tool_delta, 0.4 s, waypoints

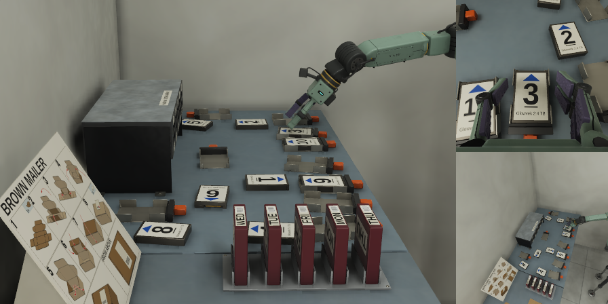R 191 497 1775, -63 77 9, 13 0 99, 81. Base. Camera 549, 0 32 95, 100 0 0

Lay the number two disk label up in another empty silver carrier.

R579546514507500492500 B500500500
